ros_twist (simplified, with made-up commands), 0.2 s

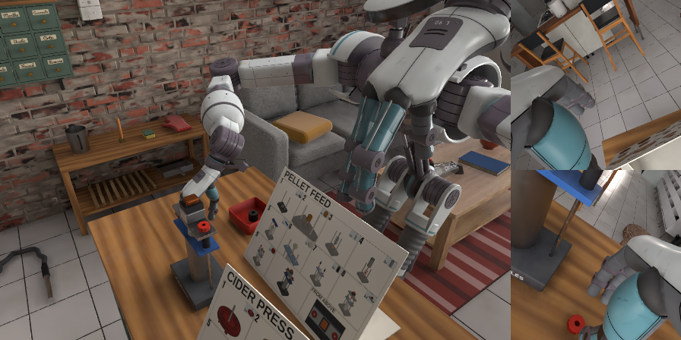R 707 -122 82, 0 0 -100, 100 5 1, 41, tips 21 27 153, 34 89 154, 9 89 154. L 679 523 576, 0 0 -100, -98 -19 0, 119, tips 21 14 152, 30 -130 154, 6 -130 154. Base. Camera 989 773 793, -40 -76 -51, -87 48 -3

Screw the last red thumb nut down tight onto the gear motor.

right_twist: {linear: {x: 0.000, y: 0.001, z: -0.025}, angular: {x: 0.00, y: 0.00, z: 0.00}}
right_gripper: {position: 0.042}
right_thumb: {thumb_x: 0.000, thumb_y: 0.000, thumb_z: 0.000}
right_index: {index_x: 0.000, index_y: 0.000, index_z: 0.000}
right_middle: {middle_x: 0.000, middle_y: 0.000, middle_z: 0.000}
left_twist: {linear: {x: 0.000, y: 0.000, z: 0.000}, angular: {x: 0.00, y: 0.00, z: 0.00}}
left_gripper: {position: 0.119}
left_thumb: {thumb_x: 0.000, thumb_y: 0.000, thumb_z: 0.000}
left_index: {index_x: 0.000, index_y: 0.000, index_z: 0.000}
left_middle: {middle_x: 0.000, middle_y: 0.000, middle_z: 0.000}
cmd_vel: {linear: {x: 0.000, y: 0.000}, angular: {z: 0.00}}
